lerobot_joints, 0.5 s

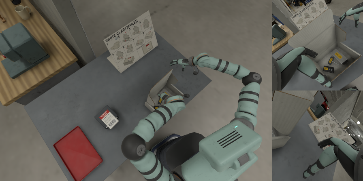R joints 76 80 -62 95 105 -46 12, 621 -279 929, 14 9 -99, 83 53 16, 81, tips 13 -11 103, 18 89 104, 4 90 105. L joints 140 45 -101 113 118 -72 131, 442 -31 1022, -20 -26 -95, -96 -16 24, 81, tips 13 11 103, 18 -89 104, 3 -90 106. Torso joints 175. Base. Camera 320 275 1887, 30 -20 -93, -54 -84 0
{"right_j1.pos": 76.0, "right_j2.pos": 79.8, "right_j3.pos": -62.4, "right_j4.pos": 94.7, "right_j5.pos": 105.2, "right_j6.pos": -46.0, "right_j7.pos": 11.7, "right_grip.pos": 100, "right_thumb_x.pos": 12.8, "right_thumb_y.pos": -10.7, "right_thumb_z.pos": 103.2, "right_index_x.pos": 18.1, "right_index_y.pos": 89.0, "right_index_z.pos": 103.9, "right_middle_x.pos": 3.6, "right_middle_y.pos": 90.2, "right_middle_z.pos": 105.2, "left_j1.pos": 140.2, "left_j2.pos": 44.7, "left_j3.pos": -101.0, "left_j4.pos": 113.0, "left_j5.pos": 118.1, "left_j6.pos": -72.0, "left_j7.pos": 130.8, "left_grip.pos": 100, "left_thumb_x.pos": 12.8, "left_thumb_y.pos": 10.5, "left_thumb_z.pos": 103.2, "left_index_x.pos": 17.8, "left_index_y.pos": -88.7, "left_index_z.pos": 104.4, "left_middle_x.pos": 3.5, "left_middle_y.pos": -89.8, "left_middle_z.pos": 105.6, "t1.pos": 175.0, "forward.pos": 0.0, "left.pos": 0.0, "turn_left.pos": 0.0}

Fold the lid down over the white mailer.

{"right_j1.pos": 76.0, "right_j2.pos": 79.7, "right_j3.pos": -62.4, "right_j4.pos": 94.5, "right_j5.pos": 105.3, "right_j6.pos": -46.1, "right_j7.pos": 11.6, "right_grip.pos": 100, "right_thumb_x.pos": 12.6, "right_thumb_y.pos": -10.7, "right_thumb_z.pos": 103.2, "right_index_x.pos": 17.7, "right_index_y.pos": 88.6, "right_index_z.pos": 104.1, "right_middle_x.pos": 3.4, "right_middle_y.pos": 90.5, "right_middle_z.pos": 104.6, "left_j1.pos": 140.1, "left_j2.pos": 44.7, "left_j3.pos": -101.0, "left_j4.pos": 112.8, "left_j5.pos": 118.2, "left_j6.pos": -72.0, "left_j7.pos": 130.6, "left_grip.pos": 100, "left_thumb_x.pos": 12.9, "left_thumb_y.pos": 10.2, "left_thumb_z.pos": 103.9, "left_index_x.pos": 17.7, "left_index_y.pos": -88.7, "left_index_z.pos": 104.4, "left_middle_x.pos": 3.6, "left_middle_y.pos": -89.3, "left_middle_z.pos": 105.5, "t1.pos": 175.0, "forward.pos": -27.6, "left.pos": -87.7, "turn_left.pos": 11.5}
